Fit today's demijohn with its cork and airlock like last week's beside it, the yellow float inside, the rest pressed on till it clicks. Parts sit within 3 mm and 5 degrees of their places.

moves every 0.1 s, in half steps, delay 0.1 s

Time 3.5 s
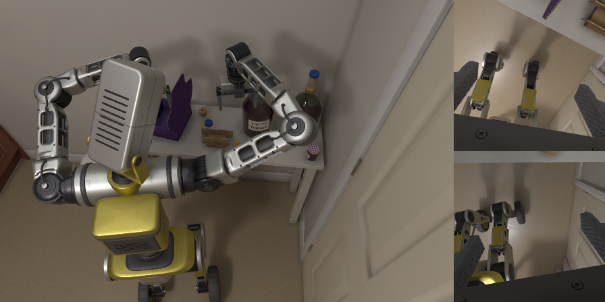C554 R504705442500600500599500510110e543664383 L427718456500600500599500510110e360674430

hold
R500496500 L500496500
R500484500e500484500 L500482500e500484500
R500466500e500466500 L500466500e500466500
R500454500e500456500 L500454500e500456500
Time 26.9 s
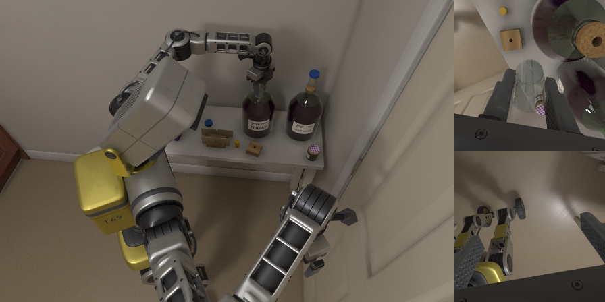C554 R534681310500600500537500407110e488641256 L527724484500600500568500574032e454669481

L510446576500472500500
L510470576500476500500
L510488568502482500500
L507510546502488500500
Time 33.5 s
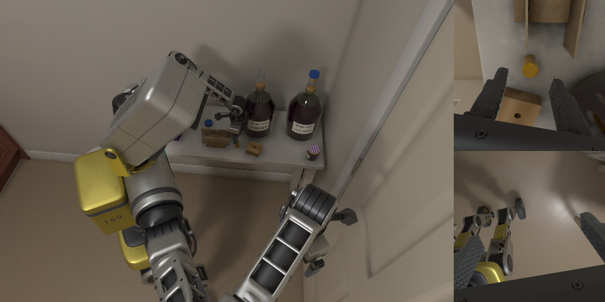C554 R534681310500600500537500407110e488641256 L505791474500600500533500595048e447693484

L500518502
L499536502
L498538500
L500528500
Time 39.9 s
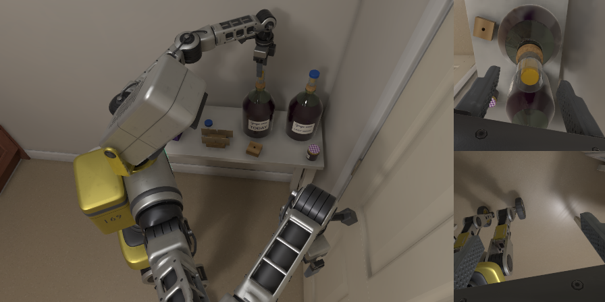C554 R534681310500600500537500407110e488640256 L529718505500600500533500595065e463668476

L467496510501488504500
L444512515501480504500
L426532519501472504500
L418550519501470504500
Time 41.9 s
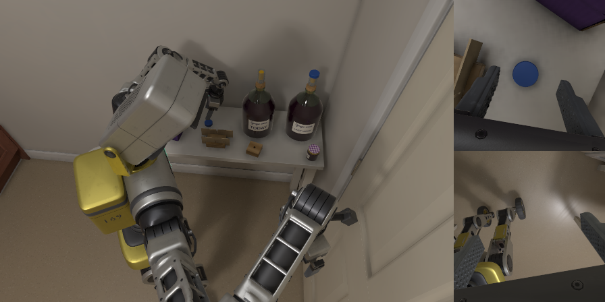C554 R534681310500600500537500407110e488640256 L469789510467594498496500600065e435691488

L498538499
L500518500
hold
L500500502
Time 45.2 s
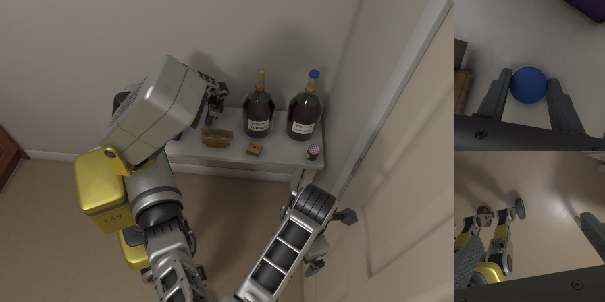C554 R534681310500600500537500407110e489640256 L468800510466594499498500600040e441700485

L507408503498498490500
L515404501499504488500
L522402499499514488500
L530402495500528490500
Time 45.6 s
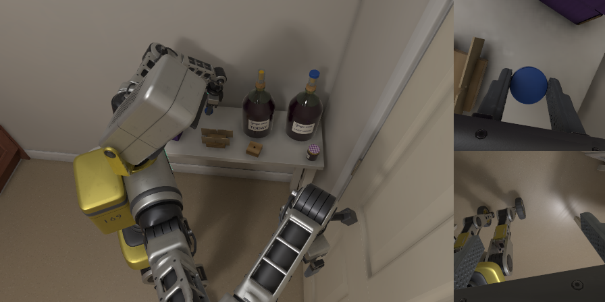C554 R534681310500600500537500407110e489640256 L471780510474597500500500600040e430688490

L537406493499540494500e482462504
L543410490500550500500e503468503
L546412487500552502500e514470499
L548412487500552502500
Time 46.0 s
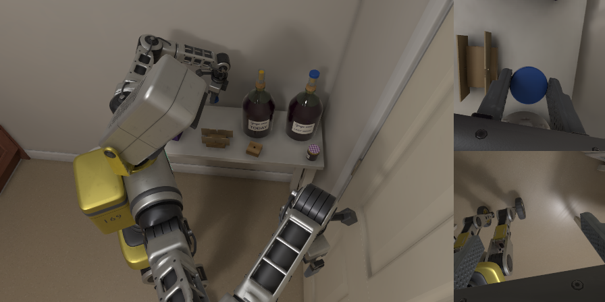C554 R534681310500600500537500407110e489640256 L479760509479597507532500595040e425680491

L551412488500546502500
L551412490501538504500
L550410493500528502500
L550410493500518500500
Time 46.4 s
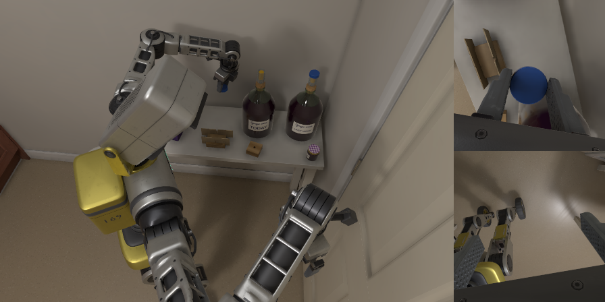C554 R534681310500600500537500407110e488640256 L490740506480597514560500580040e430674490

L552412494500510500500
L556416495500506502500
L563422498502506501500
L572428500503508503500
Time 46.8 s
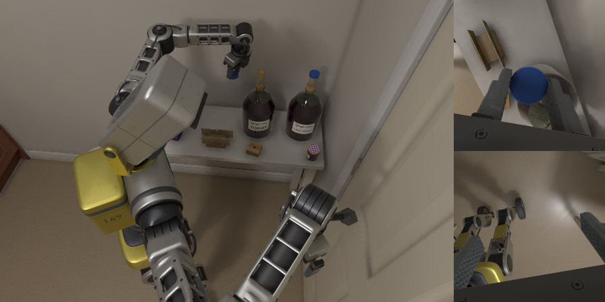C554 R534681310500600500537500407110e488640256 L502721505481597516566501575040e439667487

L578438500505514505500
L582450499508518506500
L579466502508520506500
L569482504507520504500
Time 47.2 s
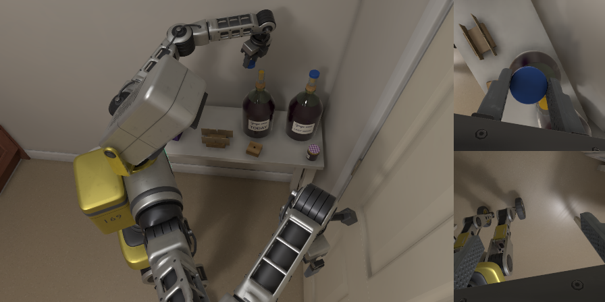C554 R534681310500600500537500407110e488640256 L519708505479595522574501567040e458662478

L552498504507516503500
L530514503504510501500
L513518503
L505512503502502500500
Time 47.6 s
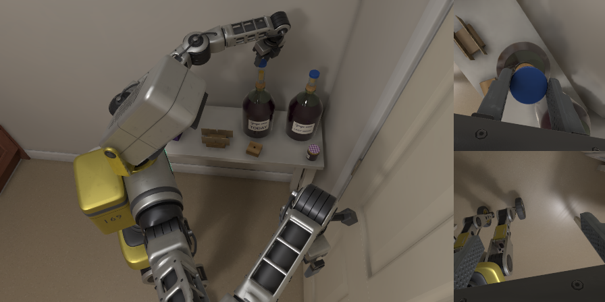C554 R534681310500600500537500407110e488640256 L528709505479594527581501559040e471663468

hold
hold
hold
L498522500
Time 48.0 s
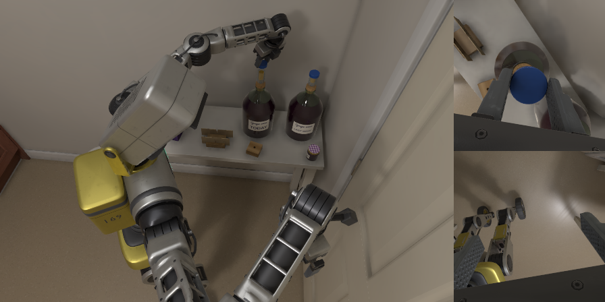C554 R534681310500600500537500407110e488640256 L529710506480594528581500558040e472664468

L498542500
L500544500
L500534500
L500528500
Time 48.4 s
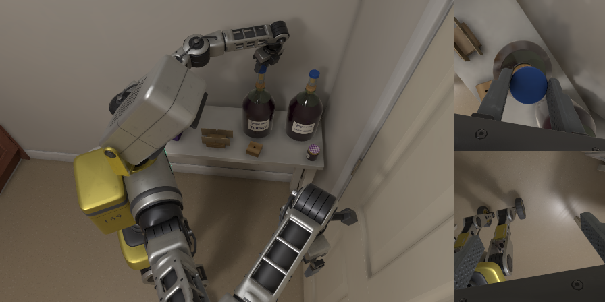C554 R534681310500600500537500407110e488640256 L528717506480594528581500559040e471667470

L500530502
L499528502
L497530505
L497532505
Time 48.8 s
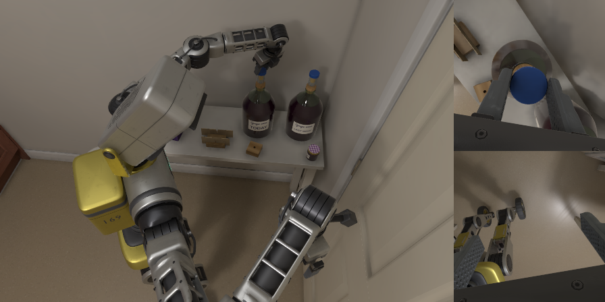C554 R534681309500600500537500407110e489640256 L529719505480594529581499559040e471668470

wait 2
L499520504
L499510502
L499502502
L498496500
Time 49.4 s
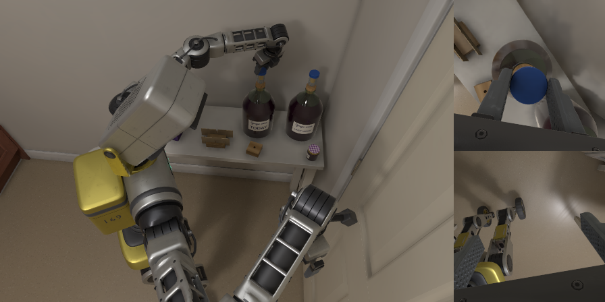C554 R534681309500600500537500407110e489640256 L529719506480594528581500559040e470668470

hold
hold
hold
L500500500500500500500
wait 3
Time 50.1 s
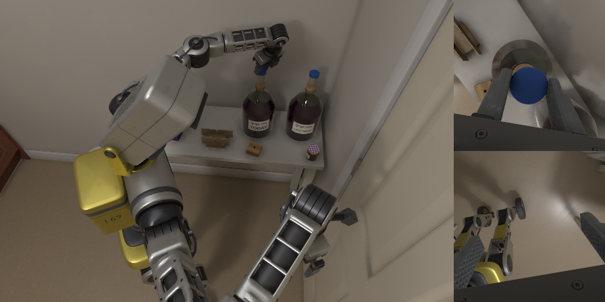C554 R534681310500600500537500407110e488640256 L529719506480594528581500559040e470668470

L500500500500500500525
hold
hold
hold
L500492498
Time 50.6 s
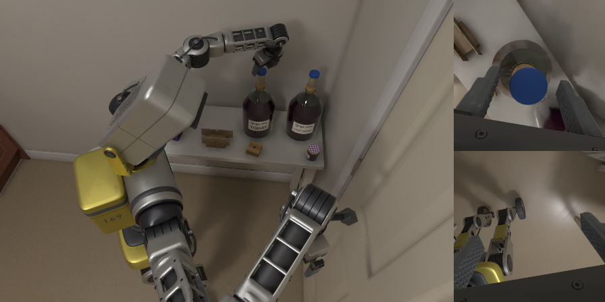C554 R534681310500600500537500407110e488640256 L529719506480594528581499559065e470668470

L497472497498500500500
L494460491
L486464475
L471476455
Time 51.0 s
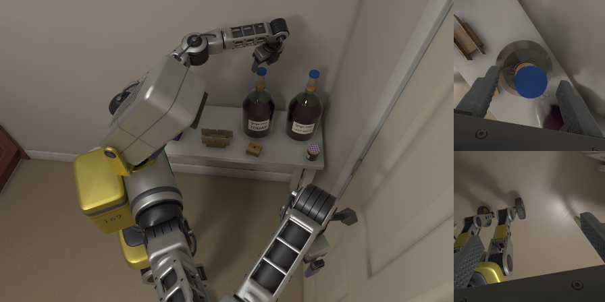C554 R534681310500600500537500407110e488640256 L528713504480594528581500559065e470665470

L459486438
L455492428
L459496431
L466500444
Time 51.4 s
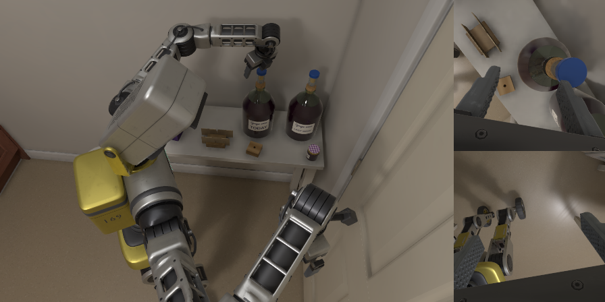C554 R534681310500600500537500407110e489640256 L519710490480594528581500558065e459661477

L473502457
L483502471
L493500487
hold
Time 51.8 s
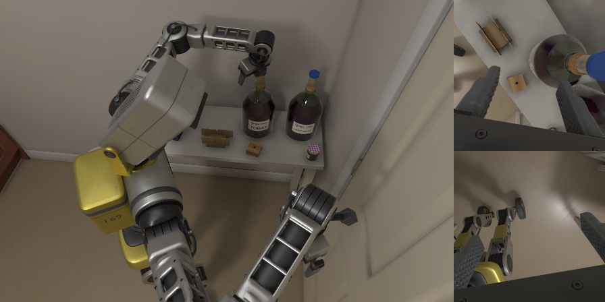C554 R534681310500600500537500407110e489640256 L514710482480594528581500559065e454660480

L500500500
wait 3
L500502498
hold
hold
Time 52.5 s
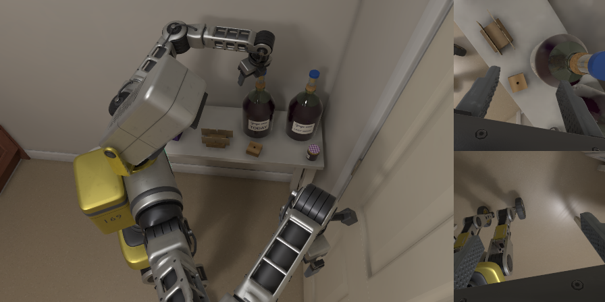C554 R534681310500600500537500407110e488640256 L514710482480594528581500559065e454660480

hold
hold
hold
hold
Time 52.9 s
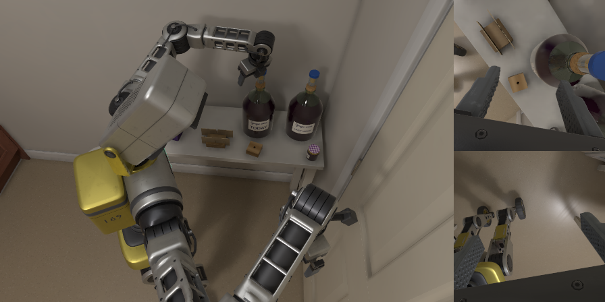C554 R534681310500600500537500407110e488640256 L514710482480594528581500559065e454661480

hold
hold
hold
hold
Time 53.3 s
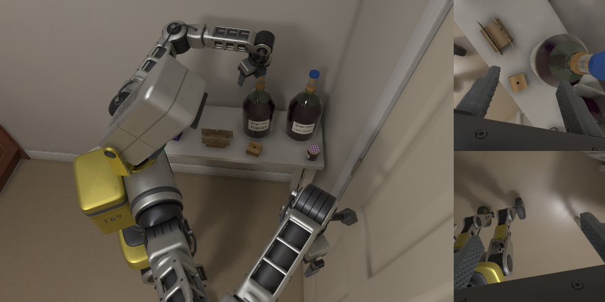C554 R534681310500600500537500407110e488640256 L514710482480594528581500559065e454661480

done
